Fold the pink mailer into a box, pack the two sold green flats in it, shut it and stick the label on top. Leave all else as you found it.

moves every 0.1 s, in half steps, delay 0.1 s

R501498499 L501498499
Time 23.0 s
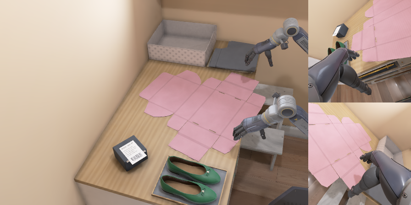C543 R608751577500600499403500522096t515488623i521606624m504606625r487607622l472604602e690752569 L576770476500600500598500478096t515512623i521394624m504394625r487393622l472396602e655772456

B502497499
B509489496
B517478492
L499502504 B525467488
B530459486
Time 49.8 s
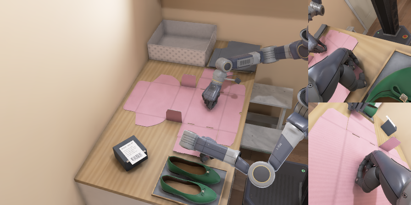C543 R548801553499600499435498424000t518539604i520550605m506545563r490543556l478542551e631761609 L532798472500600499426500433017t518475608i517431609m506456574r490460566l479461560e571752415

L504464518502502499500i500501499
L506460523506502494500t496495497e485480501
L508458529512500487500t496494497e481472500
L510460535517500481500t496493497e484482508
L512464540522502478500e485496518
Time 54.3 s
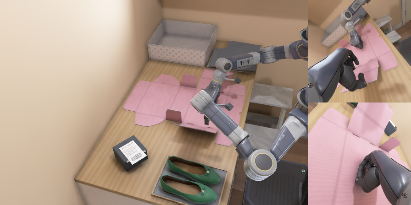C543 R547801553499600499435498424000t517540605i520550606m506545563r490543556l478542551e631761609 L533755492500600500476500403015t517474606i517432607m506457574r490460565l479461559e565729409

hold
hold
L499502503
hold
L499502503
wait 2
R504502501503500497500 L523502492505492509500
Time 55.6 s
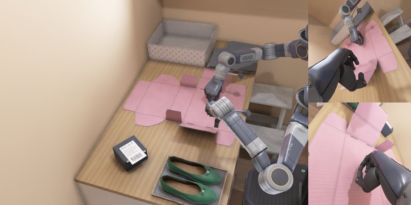C543 R553789558495600502435498424002t517535606i518560607m506544569r490541561l479540555e639758614 L544758489482598509489507401014t517474606i517432607m506457574r490460566l479461560e585741396

R576470566506500517500t500495500m500500504r500500504l500500502 L540572494511484519500e601572486
R580480570505502520500t500498500 L527584499509490514500e597574500
R581492569505502520500 L515590501505494509500e581566514
R581500569506500517500l501500502 L507592502502496506500e565552517
R580512570506500517500 L501594502e550540516
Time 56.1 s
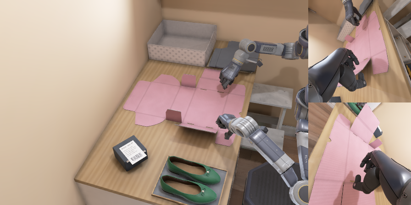C543 R571783575478597506434490425014t517527606i517568608m506544574r490541566l478539558e666763613 L551777488467593515499515401014t517474606i517432607m506457574r490460566l479461560e606757395

R572522566505500515500 L499588503e535530515
R551526548504500511500 L498554501500500500500
R529526528502500506500 L500518500
R517526517501500502500e528498482
R516526516501500502500e536470506
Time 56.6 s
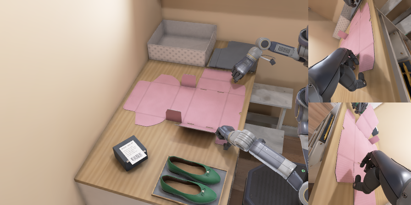C543 R586787589466594510436485425014t517526606i517568608m506544574r490541566l479539560e689768598 L551794489466593515499515401014t517474606i517432607m506457574r490460566l479461560e614763398

R518526515501498504500e549420544
R518522515501500504500e546386564
R513512512e523420543
R504504505e505472515
Re499498503
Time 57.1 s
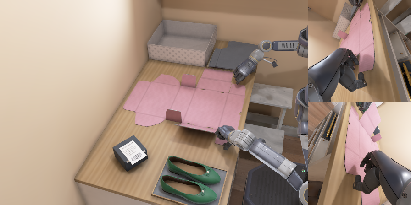C543 R590793593464593511436484425014t517526606i517568608m506544574r490541566l479539560e699750607 L551794489466593515499515401014t517474606i517432607m506457574r490460566l479461560e614763398

hold
hold
hold
L503498497
hold
hold
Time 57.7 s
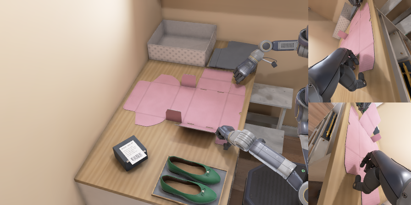C543 R590793593464593511436484425014t517526606i517568608m506544574r490541566l479539560e699750607 L551794489466593515499515401014t517474606i517432607m506457574r490460566l479461560e614763398

R502516499 L502516499
R502532499e498500501 L503532501
R502532499e498492507 L503532501e508500499
R502524499e497490510 L503524501e500490494
R500512494e495488510 L504512505e493488492
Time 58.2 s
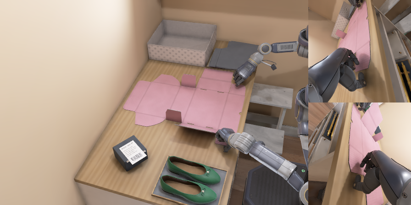C543 R590799593464593511436484425014t517527606i517568608m506544574r490541566l479539560e699749608 L551799489466593515499515401014t517474606i517432607m506457574r490460566l479461560e616763398

R497504486e495484515 L506506511e487492494
R493502481e491486516 L506506517e489500500
R494502483e490486514 L507504519t503501502e493506505
R496500489t502499501 L507502513
R499496492 L505498509
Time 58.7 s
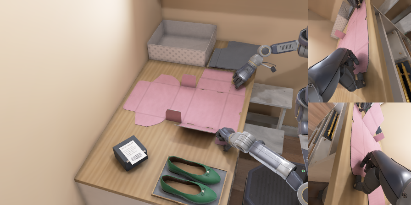C543 R589800591464593512436485425014t516526606i517568608m506544574r490541566l479539560e698745611 L552799491466593514500515401014t515474605i517432607m506457574r490460566l479461560e613762398

R497490492 L505494507t504500501
R497486491 L503488503
R493486475 L498488488t504498499
R490492459t502502499 L492492471
R487496452 L489496462t502496498
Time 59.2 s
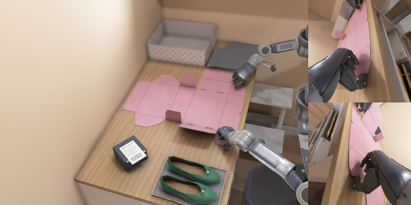C543 R588798588464593512436485425016t517524608i517568608m506544574r490541566l479539560e696744613 L551798490466593514499515401017t518477608i517432607m506457574r490460566l479461560e614760396

R485494452t502503498 L489496463
R490482465t501504498 L496484482t501495497
R494468477t501505497e486486515 L504468501
R493454475e483482519 L512454521t502494497
R489444463t501506497 L516446535t502493497
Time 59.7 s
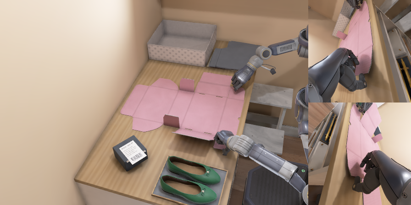C543 R585794581464593512436485425017t517523608i517568608m506544574r490541566l479539560e693743615 L549794483466593514499515401017t517477607i517432607m506457574r490460566l479461560e615758394

R485446450t502507497 L521444548
R481454439t503508497 L525452559
R474466431t505508497 L527468571t504492497
R472480427t506506498e427544509 L527482575t505493498e444532541
R474496433e429556497 L525498570t506496501
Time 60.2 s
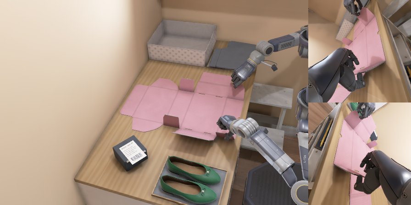C543 R580780568464593511436485424011t515530602i517568608m506544574r490541566l479539560e678744621 L554780497466593514499515401011t515470601i517432607m506457574r490460566l479461560e599758399

R479508440t505500502 L524510562t505500503
R483522445t503497504 L523524553t503504505
R485534450t502495505 L521532548t501504504
R487544458t500495505 L518544538t500504504
R491554467t499496504 L515554531t499504503
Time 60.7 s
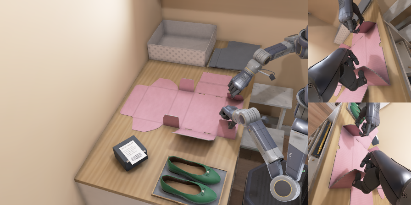C543 R575785553465593511436485425011t520529605i517568608m506544574r490541566l479539560e665757617 L559785512466593515499515401011t520470605i517432607m506457574r490460566l479461560e593767409

R495556479t499497503 L512554521t498504502
R498550488t498498501 L506548511t498503502
R501532496 L501534504
R499516498 L498520501t500504504
R500512500t499499500 L497514499t500505503i500502498
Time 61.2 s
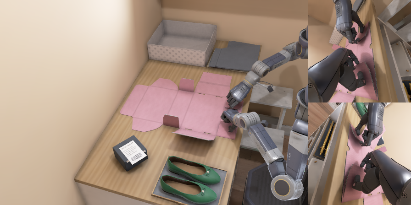C543 R573796549464593511436484425014t518526607i517568608m506544574r490541566l479539560e665762614 L561796516466593514499515401013t517472606i517431609m506457574r490460566l479461560e597770411

R501508502 L499510496t500504503i500501500
R501480508 L494482489
R504450518t500498501 L489450481
R512436528t500499500 L487436470
R518442534t500501499 L491442463t500499498
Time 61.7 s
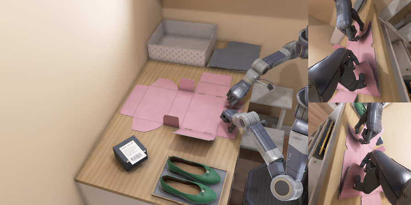C543 R574790551464593511436484425015t517525607i517568608m506544574r490541566l479539560e666757617 L560790513466593515499515401016t517476609i517433608m506457574r490460566l479461560e594767408

R520458538 L490458461t500498498
R516472535 L489472462t500498498
R511484532 L488484466
R511490530 L489490470
R513494531 L489494468
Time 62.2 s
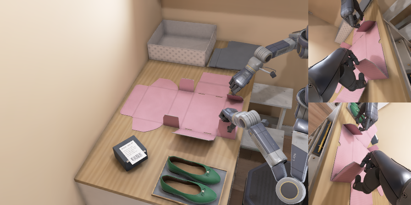C543 R578782560464593511436484425014t517526606i517568608m506544574r490541566l479539560e673748621 L557782504466593515499515401015t517474607i517433608m506457574r490460566l479461560e596761402

R514490533 L488490466
R512464528 L492464471
R508442523501500497500 L491442486499500498500t500496500i500504500
R507454532500492489500 L480452528494500489500t500495500i500505500
R506478547498482482500 L467476569490502478500i501505500
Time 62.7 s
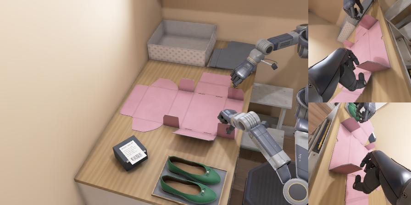C543 R580774568465593511436485425014t517526606i517568608m506544574r490541566l479539560e679739623 L554774497467593515499515401014t517474607i517433608m506457574r490460566l479461560e597755397

R503490556497476480500 L461494594488502472500t500497500i501505500e358456584
R504492558497474480500 L463506600488502472500i501505500e379458596
R505494557498472482500 L471520597489502476500t500498500i500505500
R507496557500472481500 L476534593491502480500t500497499i500505500
R505500556500472483500 L482554583492502484500t500496499i500505500
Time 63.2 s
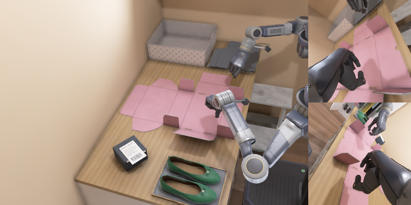C543 R582771583480598504452493413014t517526606i517568608m506544574r490541566l479539560e675731626 L545774520490599505500505400004t517468607i519442608m506457574r490460566l479461560e564745419

R503506556501470485500 L489572570496500489500t500496500i501505500
R502514554501470485500e455488510 L495588551498500494500t500497500i501505500e496530550
R503518552502470487500e454486508 L499596532499500498500t500497500e507534532
R503526552500468489500e455494505 L500568513t500497500
R503534550501468491500e450500503 L503528501t500497500
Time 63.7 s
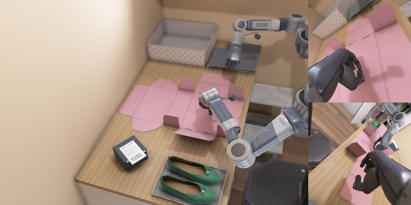C543 R583774598494600500477499403014t517526606i517568608m506544574r490541566l479539560e665728629 L542794537500600499500499400000t517463606i519449608m507457574r490460566l479461560e558750437

R501546546502468493500e451506500 Lt500496500
R503560544502468495500e453514498 Lt500495500
R501574534501472497500e458524494 Lt500498498i500503498
R502584523501476497500e465528491 Lt500498498m500500498r500499498l500500498
R501560510502486499500 Lt501498498m500500497r500500497
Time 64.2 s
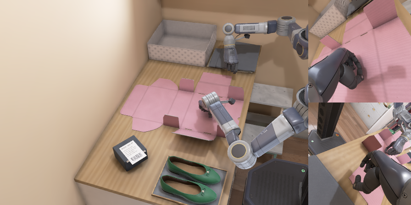C543 R583788611499600499507499400014t517526606i517568608m506544574r490541566l479539560e653732628 L542797538500600500500500400000t517460607i519448609m507457574r490460566l479461560e559751437

R501522502 Lm500500497r500500497l501500497
Lm500500497r500500497
Lm500500497l500499498
Lr500499498
Ll500499499
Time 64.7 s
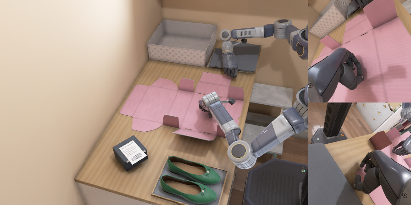C543 R584796612500600500513500401014t517526606i517568608m506544574r490541566l479539560e650734628 L542797538500600500500500400000t517460606i519449608m507456569r490460561l479460556e559751437

Lt500498499i500502499
R501496496
hold
hold
hold
R501506497 L501512497
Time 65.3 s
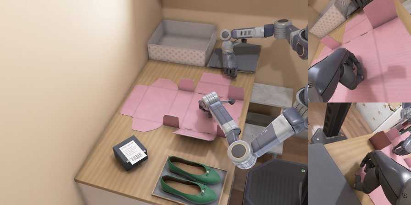C543 R583796612500600500513500401014t517526606i517568608m506544574r490541566l479539560e650734628 L542797538500600500500500400000t517460606i519449608m507456569r490459561l479460555e559751437

R501512497 L501524497t501499499i501501499
R501514496 L499530498500502500500
R501514496 L499530496
R499516498 L502530495t501494497i501504498
R497514499 Lt501489495i501508496m500500498r500499499l500500499
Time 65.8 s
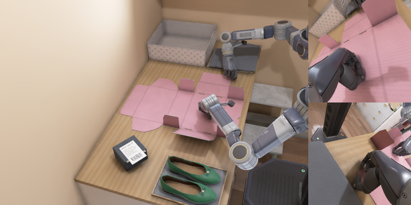C543 R584799611500600500513500401014t517526606i517568608m506544574r490541566l479539560e650736627 L542800538500600502499502400000t518461604i520450605m507456569r490459561l479460555e560754437

R496508495 Lt501488495i501510496m500500497r500499497l500500498
R497502491 Lm500500497
R495500487 Lt501488496m500500497r499499497l500499498
R493500487 Lm500499498l500499498
Lm500499498r499499498
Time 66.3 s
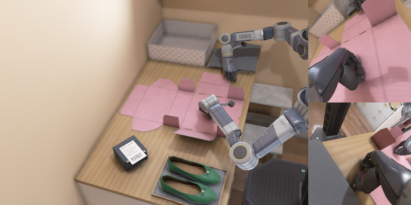C543 R583801610500600500513500401015t518525607i517567607m506544574r490541566l479539560e649737627 L542800538500600502499502400000t518461604i520450605m507456565r490458558l478459553e560754437

R497502491
Ri500501500 Ll500499499
Rt498503499
R497500492t497503499
R497496491t497504499i500501501
R497492491
R497488491t496505498
R497482491t496506497i500499499
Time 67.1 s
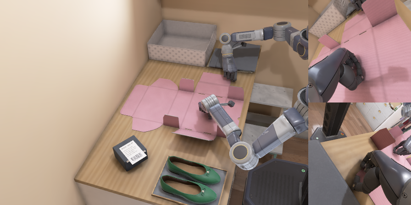C543 R583800610500600500512500401017t519524608i517568608m506544574r490541566l479539560e649737627 L542800538500600502499502400000t518461604i520450605m507455563r489457556l478458551e560754437

R496476489
R493472487t496507496e499482504
R491468482
R490464478t495508496
R488460472491498499500t495508496
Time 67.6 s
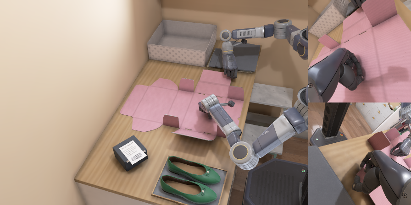C543 R582793609500600501512501401017t519524607i517567607m506544574r490541566l479539560e649733628 L542800538500600502499502400000t518461604i520450605m507455563r489457556l478458551e560754437

R487460469482498498500t495509496
R485462463473498497500t495509496
R483466457469498496500t495509497
R480476454467498497500e474514492
R480486456469500496500t499504502i500496500
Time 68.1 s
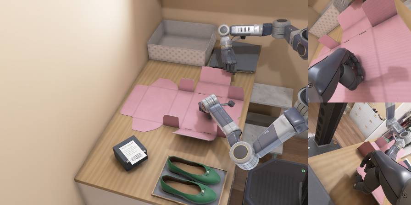C543 R580783602502599484512484402012t516528603i517567607m506544574r490541566l479539560e646734627 L542800538500600502499502400000t518461604i520450605m507455563r489457556l478458551e560754437

R480496460482504496500t502499505
R481504469497510499500t503497506i501496501
R479512484515514501500t502497506i500496501
R481518500523514500500t501497506i501495500
R488510502517508500500t500495503i501494500
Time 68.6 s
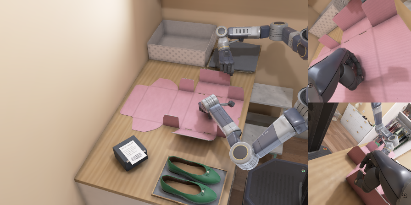C543 R575782594501597478505478403005t518533605i518562608m506544574r490541566l479539560e644736626 L542800538500600502499502400000t518461604i520450605m507455563r489457556l478458551e560754437

Rt500497500i501494499
Ri500495500
R498500501i500495500
Ri500495500
Rt499502499i500499499
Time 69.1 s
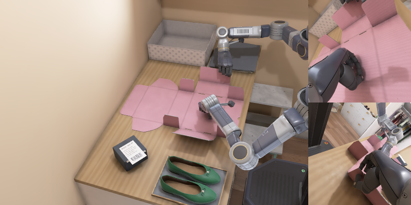C543 R574782595500598482502482402005t518529606i519554608m506544574r490541566l479539560e644735627 L542800538500600502499502400000t518461604i520450605m507455563r489457556l478458551e560754437

R499500498t500506498i501497497m500500498r500500498l500500498
Rt500510496i501494495m500500497r500500497l500500497
Rt501512495i502491494m500500497
Rt500507497i501495497m500500497r500500497l501500497
Rt501508496i502493496m500500497r500500497
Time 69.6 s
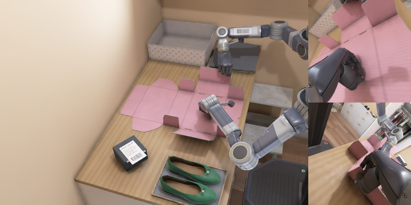C543 R574782595500598482502482402000t518534605i519551606m507544571r490541564l479539557e644735627 L542800538500600502499502400000t518461604i520450605m507455563r489457556l478458551e560754437

R499498496502502499500i502492495m500500497l501501498
R495480493508512499500t500511495i502489494m500500497r500500497l500501498e511478507
R493460487515522499500t500512494i502489494m500500497l500500498
R486448473521526499500
R477444457523526498500m500500497r500501497l500501498
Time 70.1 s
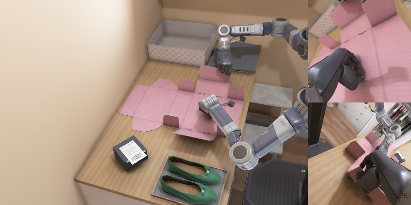C543 R573778594500599488493488401000t519535606i520550607m507544567r490540560l479540554e646731628 L542800538500600502499502400000t518461604i520450605m507455563r489457556l478458551e560754437

R472452450520520497500e480448505
R472468450516514498500e470456500
R471476449514512497500m500500497r500501499l500501499e465464496
R471478447514512497500t498514492i501493495e457462492
R469488443514510497500m500500498r499501499e454464489
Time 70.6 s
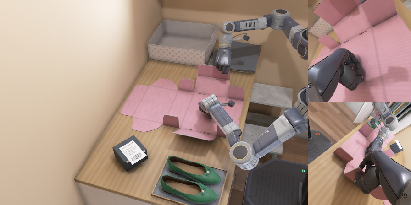C543 R567766581503600509475509404000t521533608i520547606m506547566r490542557l478542551e639716628 L542800538500600502499502400000t518461604i520450605m507455563r489457556l478458551e560754437

R469496441516508497500i501494496r499501499e443468482
R467500442515508495500t497515490m500498499e436466476
R470500451511506496500t498511494i501494495m500499499
R494498506498504501500t500503499i501496498m500499500
R519498565481502507500t501498501i500499499m500501501
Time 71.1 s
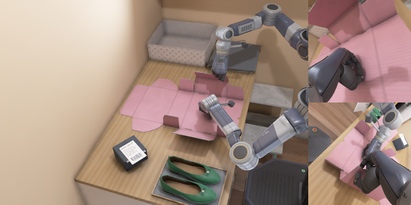C543 R562764568507597521470523407000t520534607i520550608m506546563r490543556l478542551e629710624 L542800538500600502499502400000t518460604i520450605m507455563r489457556l478458551e560754438

R532506597470500511500t501497501i500500499e599560533
R535514598468500511500t501495501i500502500e595562522
R531520587479500505500t500495501i500504500e572548511
R526516569492500501500t498490500i498516500m500498504r500500503l501498503e548526504
R514488540500506500500t497491499i498516500m500497507r500499504l500499503e527494503
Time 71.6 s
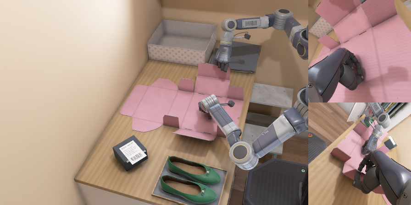C543 R569766588500600501468501405005t521529608i520551608m506547564r490543556l478542551e648721629 L542800538500600502499502400000t518460604i520450605m507455563r489457556l478458551e560754437

R503456514500514500500t497494498m500499506r500498507l501498505e516476503
R498440501500518500500t498499498i499505500m500499505l500499504e511468502
R497444499502518499500t499503499m500499504r500500503l500499502e510466503
R497466499t499505500r500500502l500500502
R497488499499504498500r500500502
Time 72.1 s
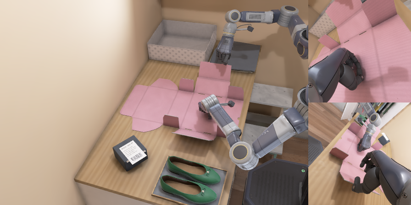C543 R570756594499600500457500410019t518522606i518567608m506544572r490541563l478539557e653716630 L542800538500600502499502400000t518460604i520450605m507455563r489457556l478458551e560754437

Rt500503500l501500502
Rr500500502
hold
Rl500500501
R500502500
R498504501
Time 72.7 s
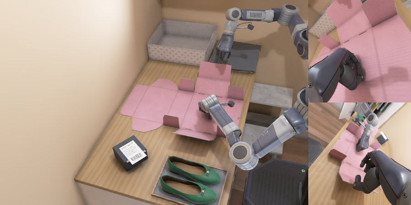C543 R570755594500600500455500411014t517527606i518568608m506544574r490541566l478539559e653715630 L542800538500600502499502400000t518460604i520450605m507455563r489457556l478458551e560754437

hold
hold
hold
R520504466500498500500
R539510431500494500500e522500501
R546516420500494500500
